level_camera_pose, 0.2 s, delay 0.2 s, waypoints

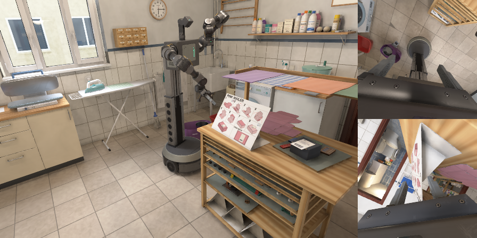R 249 574 1645, 43 37 -82, 53 64 56, 52. L 287 246 2195, 0 100 0, -64 0 -77, 110. Base. Camera 1609, -2 40 92, 100 6 0
R562643661543537418553564556052 L572561799500600500436500423110 B500500500

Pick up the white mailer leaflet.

R568653657537521410575551542052 L572562799
